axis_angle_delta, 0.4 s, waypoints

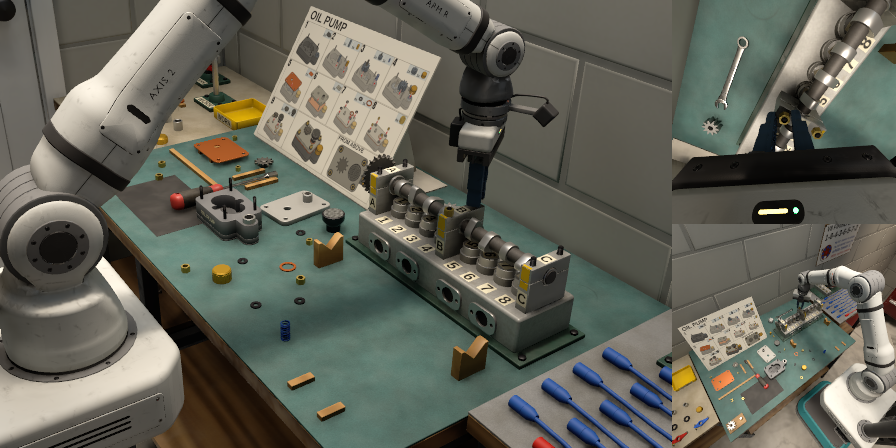R 663 -68 154, 0 0 -100, -82 -57 0, 18. Base. Camera -135 -857 709, 50 72 -48, 83 -56 1

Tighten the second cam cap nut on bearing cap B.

position: 0.0 0.0 0.0; rotation: -0.01 0.01 -1.00 4.0; gripper: 0.6
base: 0.0 0.0 0.0
